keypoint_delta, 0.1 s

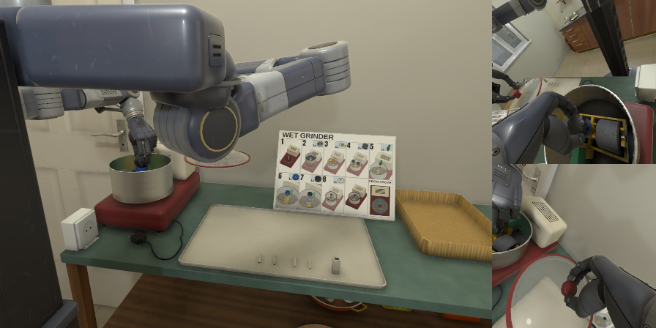R -84 266 972, 0 100 0, -8 0 100, 23, tips 16 28 124, 26 66 125, 8 67 125, -10 43 56, -22 42 51. L -347 338 1019, 1 100 0, -63 1 78, 33, tips 15 -23 124, 24 -71 126, 7 -70 126, -10 -42 56, -22 -41 51. Base. Camera 542, 0 32 95, 100 -1 0

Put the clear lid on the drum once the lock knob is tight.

R500500500499499515501499486t506536483i495479492m497481490r500500500l501499501 L500498500510500489491500513t503463485i498521494m499520492r500500500l501501501 B500500500
